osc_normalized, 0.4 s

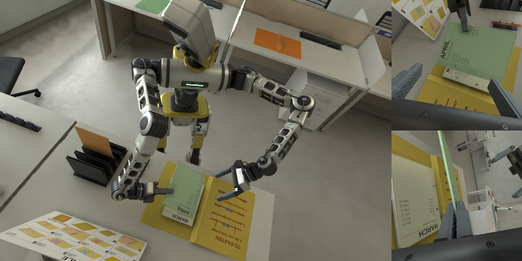R 485 -94 146, -6 95 -31, 9 32 94, 3. L 501 96 236, 11 -73 -68, -93 17 -33, 110. Base. Camera 807 -174 1064, -56 19 -80, 9 98 17

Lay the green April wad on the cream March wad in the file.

[0.048, 0.083, -0.281, 0.005, 0.060, -0.011, 1.00, 0.000, 0.000, 0.000, 0.000, 0.000, 0.000, -1.00, 0.000, 0.000, 0.000]
